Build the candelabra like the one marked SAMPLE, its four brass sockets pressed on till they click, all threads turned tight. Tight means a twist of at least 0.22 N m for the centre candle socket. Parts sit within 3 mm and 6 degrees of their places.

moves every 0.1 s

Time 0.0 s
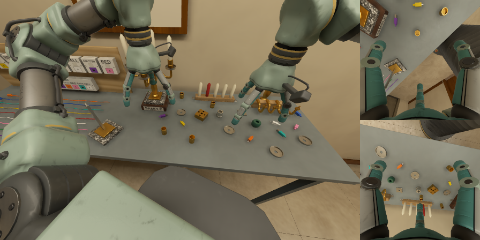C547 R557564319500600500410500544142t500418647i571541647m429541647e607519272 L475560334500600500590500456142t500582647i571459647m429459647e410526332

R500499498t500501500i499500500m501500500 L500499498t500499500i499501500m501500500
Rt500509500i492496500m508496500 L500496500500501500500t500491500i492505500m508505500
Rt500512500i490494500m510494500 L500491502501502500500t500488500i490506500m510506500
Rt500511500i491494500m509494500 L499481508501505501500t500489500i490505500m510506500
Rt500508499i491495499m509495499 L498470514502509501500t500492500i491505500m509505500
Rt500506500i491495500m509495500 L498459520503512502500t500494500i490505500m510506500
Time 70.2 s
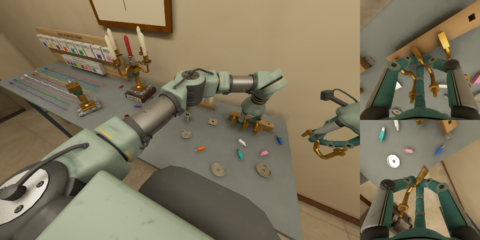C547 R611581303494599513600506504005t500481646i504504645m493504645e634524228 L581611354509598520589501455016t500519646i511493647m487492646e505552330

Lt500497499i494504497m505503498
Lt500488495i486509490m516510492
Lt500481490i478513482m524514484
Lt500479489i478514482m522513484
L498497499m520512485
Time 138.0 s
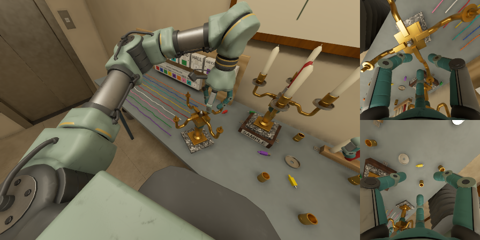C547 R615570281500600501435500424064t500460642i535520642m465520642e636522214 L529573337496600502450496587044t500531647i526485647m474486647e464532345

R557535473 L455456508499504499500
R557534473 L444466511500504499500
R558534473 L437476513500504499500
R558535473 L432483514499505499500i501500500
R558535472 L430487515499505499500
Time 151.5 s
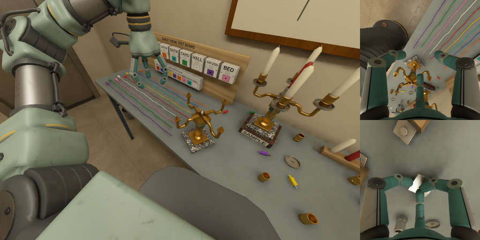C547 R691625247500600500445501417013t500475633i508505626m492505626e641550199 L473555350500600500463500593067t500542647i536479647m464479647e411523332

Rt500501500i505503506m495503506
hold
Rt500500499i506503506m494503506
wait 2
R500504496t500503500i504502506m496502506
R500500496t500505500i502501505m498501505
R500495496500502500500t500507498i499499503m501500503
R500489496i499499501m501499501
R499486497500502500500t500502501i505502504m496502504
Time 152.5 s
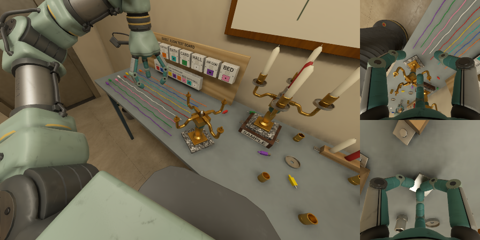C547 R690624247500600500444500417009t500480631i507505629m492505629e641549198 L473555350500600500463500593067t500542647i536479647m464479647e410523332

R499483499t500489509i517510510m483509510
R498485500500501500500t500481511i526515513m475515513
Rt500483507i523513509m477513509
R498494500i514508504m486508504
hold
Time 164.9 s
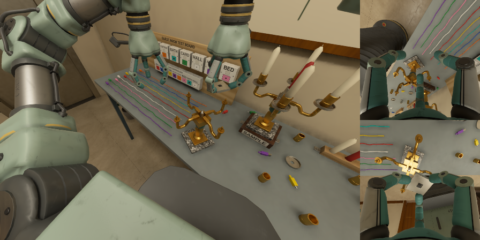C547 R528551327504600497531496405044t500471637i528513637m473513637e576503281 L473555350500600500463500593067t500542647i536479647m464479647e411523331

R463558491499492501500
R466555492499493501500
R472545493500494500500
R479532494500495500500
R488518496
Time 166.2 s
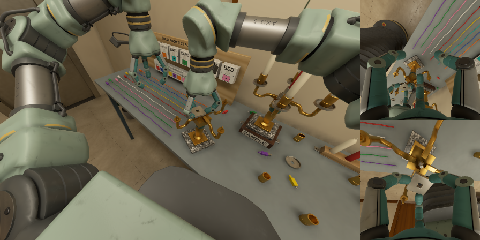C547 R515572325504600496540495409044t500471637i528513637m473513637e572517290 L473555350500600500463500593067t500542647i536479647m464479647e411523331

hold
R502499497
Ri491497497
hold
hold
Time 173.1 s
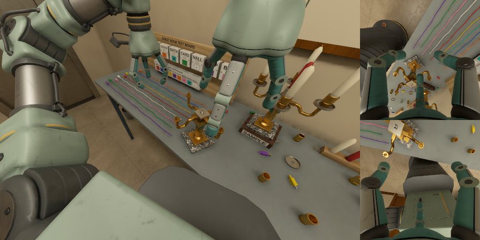C547 R522536294500600500547500412141t500422648i569540647m432539647e585496271 L473555350500600500463500593067t500542647i536479647m464479647e411523331

Rt500496499
Rm499501500
B500498499
B497489493
B493475485
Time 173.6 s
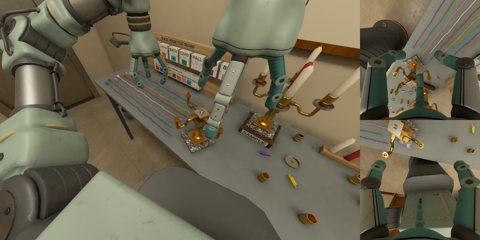C547 R522536294501600500547499412142t500418647i571541646m429541647e587496270 L473555350501600500463500593067t500542647i536479647m464479647e412523330

B488460476
B485450470
B484445467
B484447468
B486454472
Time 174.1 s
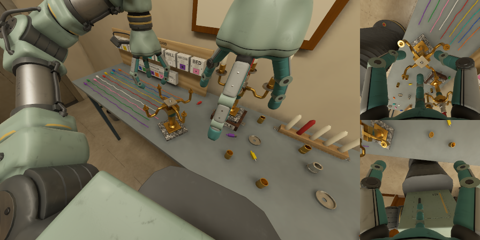C547 R523536294499600500547501412142t500418647i571541646m429541647e584496272 L473554349499600501463499593067t500542647i536479647m464479647e409522332

B490467479
B495483489
B499491494
B502484491
B503469482
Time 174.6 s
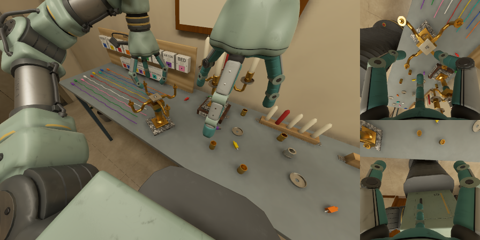C547 R522536295501600500547499412142t500418647i571541646m429541647e587496271 L473556350501600500463501593067t500542647i536479647m464479647e413523331

B504454474
B504445469
B504441467
B503445469
B502455475
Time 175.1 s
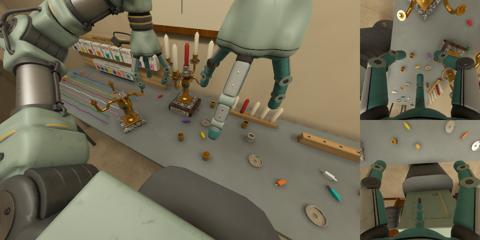C547 R522536294499600500547501412142t500418647i571541646m429541647e583496272 L473554350499600500463499593068t500542647i536479647m464479647e408522332

B502470483
B501486491
hold
hold
hold
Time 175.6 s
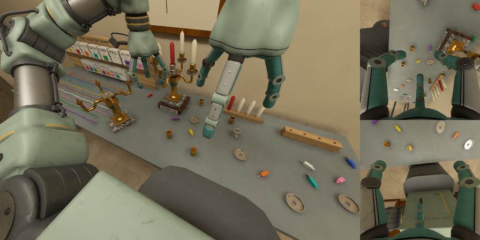C547 R522536295501600500547500412142t500418647i571541646m429541647e585496272 L472555350500600500463500593068t500542647i536479647m464479647e410523331

hold
hold
hold
hold
hold
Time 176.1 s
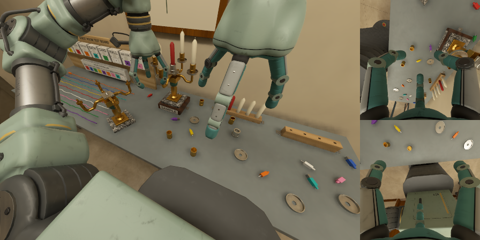C547 R522536294500600500547500412142t500418647i571541646m429541647e585496272 L473555350500600500463500593068t500542647i536479647m464479647e410523332

R505503497t500503500i498498500m502499500 L505502497
R515508495t500511500i490494500m509494500 L514505493
R531517491t500512500i489494500m510494500 L530512487
R544525489t500511500i490494500m509495500 L542517482
R553532486t500507500i490494500m509495500 L552523478
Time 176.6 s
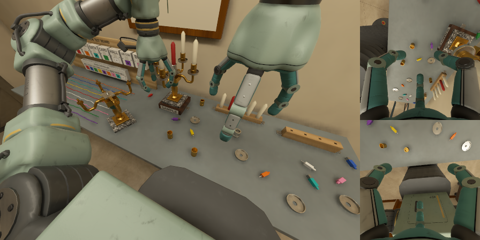C547 R530540293500600500547500412123t500430647i560535647m439535647e594499270 L480558347500600500463500593068t500542647i536479647m464479647e416524335

R558536485t500506500i490494500m509495500 L557526476
R559538484t500505500i490494500m509495500 L559528475
R560539483t500506500i490494500m509495500 L560529474
R560539483t500507500i490494500m509495500 L560529473
R561539483t500508500i490494500m510495500 L560529473
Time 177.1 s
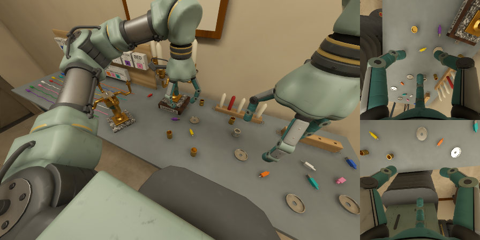C547 R552555287500600500547500412096t500440647i545526647m452528647e614512259 L502570338500600500463500593068t500542647i536479647m464479647e436531343

R561539483t500508500i491495500m510494500 L560528473
R561539483t500508500i496498500m509495500 L560529474
R560538484t500508500i497498500m504497500 L560530475
R560538484t500508500i498499500m503498500 L558531475
R559538484t500500499i497498499m502498499 L556534475
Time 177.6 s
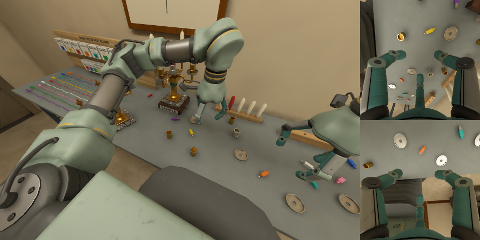C547 R576571281500600500547500412074t500452647i537521647m462522647e631525240 L526582329500600500463500593068t500542647i536479647m464479647e460539346

R559538484t500504499i491495498m509495498 L554537475e559532493
R559539484t500502500i499500500m501500500 L552541475e556533490
R560538484t500507499i495497499m506497499 L550542476e552535488
R560539485t500503500i504502501m497502501 L549543476
R559538485t500503500 L549543476
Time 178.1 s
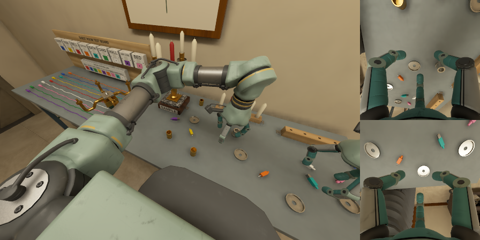C547 R600587276499600500547500412062t500457646i532519646m468519646e639537218 L547598319499600500463500593068t500542647i536479647m464479647e482551343

R559538485 L547542477
R559538484m498501500 L544539478
R560538484 L535531483
R559538484 L525522487
R557537485 L514512492
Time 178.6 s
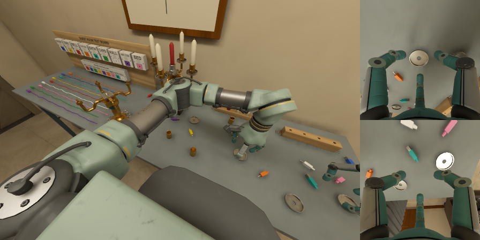C547 R624603270499600500547500412067t500458646i536520647m464521647e640546202 L563613312499600500463500593068t500542647i536479647m464479647e498561335

R553534486
R543527489
R532520491
R518511495
hold
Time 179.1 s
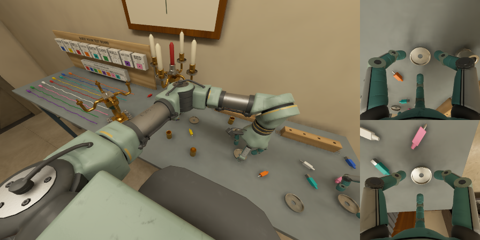C547 R641614266500600500547500412067t500458646i536521647m464521647e640550196 L565615311500600500463500593068t500542647i536479647m464479647e499562334

hold
hold
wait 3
R497498500
hold
hold
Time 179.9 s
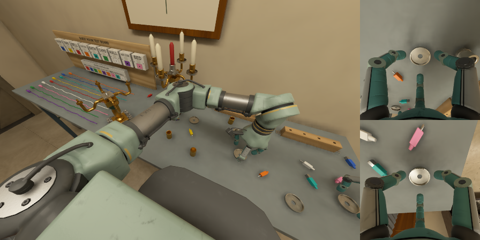C547 R641615266500600500547500412067t500458646i536521647m464521647e640550196 L565615311500600500463500593068t500542647i536479647m464479647e499562334

R498498500
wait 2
R498503500 L499504500
R498509500 L499510500
R498516499 L499517500
R498519499 L499519500
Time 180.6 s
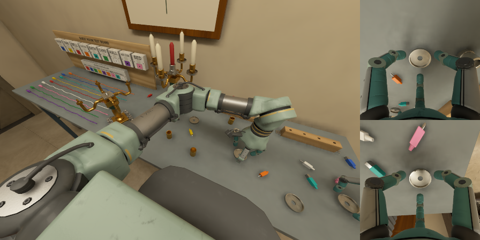C547 R641618266500600500547500412067t500458646i536521647m464521647e640551196 L566618311500600500463500593068t500542647i536479647m464479647e499564334

R499516499 L499516500
R499511499 L499512500
R499505500
hold
hold
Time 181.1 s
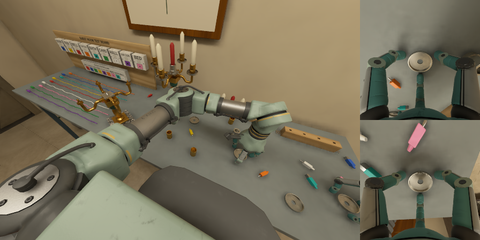C547 R642621266500600500547500412067t500458646i536521646m464521646e640552197 L566621311500600500463500593067t500542647i536479646m463479646e499567334

hold
Rt500505500i496498500m504497500 Lt500495500i496502500m504502500
Lm504502500
Lt500495500
Rt500505500i496498500 Lt500495500m504502500
Ri496498500 Lt500495500i496502500m504502500
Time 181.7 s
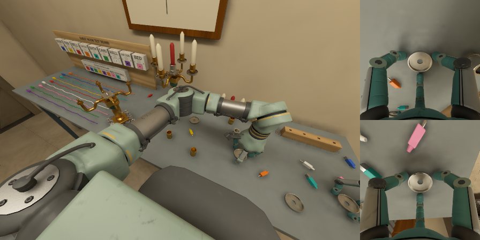C547 R642621267500600500547500412060t500465646i534520646m466520646e640552197 L566621312500600500463500593060t500536647i534481646m466480646e499567334

Rt500505500m503498500 Lt500495500
Rt500504500i496497500 Lt500495500m504502501
Rt500504500 Lt500494500i496502501
Rt500505500i496497500m503498501 Lt500494500m504503500
Rm503498501 Lt500499500i500500501m505503500
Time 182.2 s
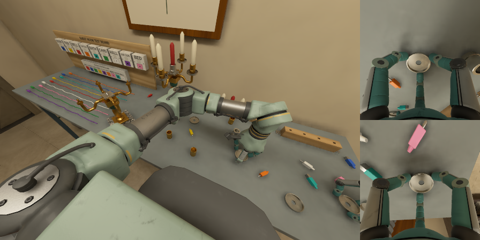C547 R642621267500600500547500412052t500470646i531518646m468519646e640552197 L566621311500600500463500593051t500530647i531482647m469482647e499567334

Rt500505500i496498500m499501501
Rt500501500i498499500m501499500 Lt500497499i497502499m503502499
Rt500504499i494497499m506496499 Lt500492498i492504498m508504498
Rt500506497i490494497m510494497 Lt500490497i489506497m511506497
R499502499 L498502500
R499500499t500507498i490494497m510494498 L498500500m510506497
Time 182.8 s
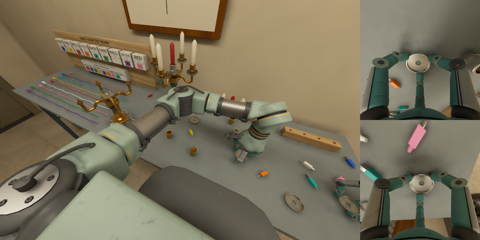C547 R642622267500600500547500412048t500472646i529517646m469517645e640552197 L566621311500600500463500593048t500528646i530483646m470483646e499567334

R498496499m510495498 L498497500
R498492499 L498492500
R494484500 L494484500
R487476502 L488473501
R475468506 L477463502
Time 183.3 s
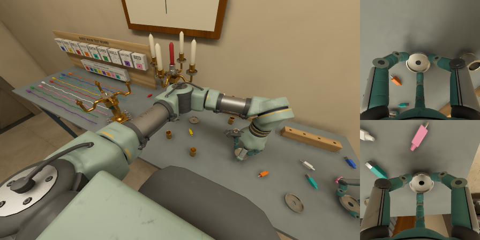C547 R639617267500600500547500412048t500473646i529517646m470518646e639551196 L564617311500600500463500593048t500528646i530483646m470483646e498564334

R462462511 L467455504
R451459515 L458449506
R445458517 L453446507
R442458518 L451445507
R440458517e499477539 L450445506
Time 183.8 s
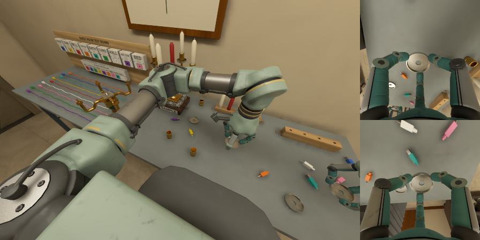C547 R620602273500600500547500412048t500473646i529517646m470518646e640546204 L548597314500600500463500593048t500528646i530483646m470483646e486552341

R440458517e497475543 L449445506
R440458517e495476547 L449445506
R440458518e492474550 L449445507
R440458518e489475553 L449446507
R440458518 L449447508i489505497m511505497
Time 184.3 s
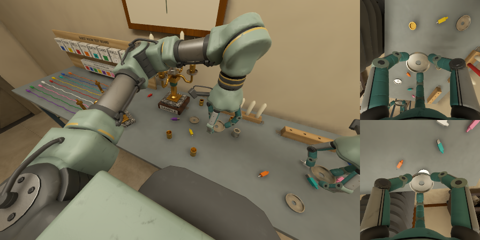C547 R597585280500600500547500412048t500473646i529517646m470518646e638536222 L528575317500600500463500593048t500528646i530483646m470483646e469537345

R440458517 L447450509
R439458517 L445458513e447475498
R439458517 L443469519
R439458518 L440480525
R440458518 L437489530
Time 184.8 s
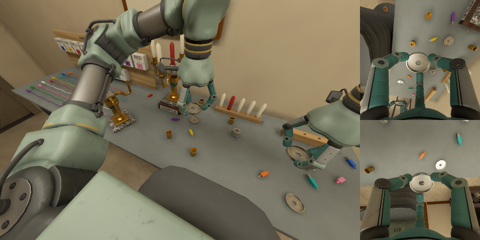C547 R574569288500600500547500412048t500473646i529517646m470518646e630525244 L507562324500600500463500593048t500528646i530483646m471482646e447528344

R440458518 L435495533
R440458517 L435498534
R442459517 L436499535
R444460516 L439500537
R452466514 L442501541
